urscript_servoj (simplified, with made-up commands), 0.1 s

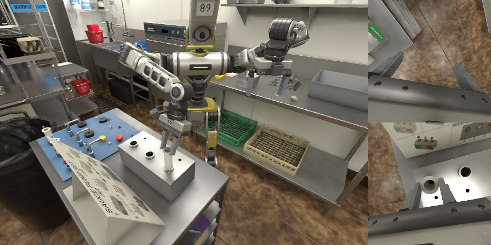R joints 114 19 -121 75 -83 77 96, 574 -165 214, 24 -25 -94, -70 -71 1, 38. L joints 133 37 -113 86 123 -97 44, 452 199 372, 0 0 -100, 0 100 0, 110. Torso joints 465. Base. Camera 1055 -130 646, -83 4 -55, 5 100 0
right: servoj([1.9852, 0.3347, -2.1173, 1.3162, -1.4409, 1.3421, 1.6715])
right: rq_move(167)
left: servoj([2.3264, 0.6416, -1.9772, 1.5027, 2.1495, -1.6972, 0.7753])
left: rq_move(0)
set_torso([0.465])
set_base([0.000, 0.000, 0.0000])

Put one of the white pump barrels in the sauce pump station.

right: servoj([1.9561, 0.3329, -2.1282, 1.3204, -1.4609, 1.3148, 1.6882])
right: rq_move(255)
left: servoj([2.3254, 0.6404, -1.9774, 1.5007, 2.1494, -1.6972, 0.7744])
set_base([0.000, 0.000, -0.0002])
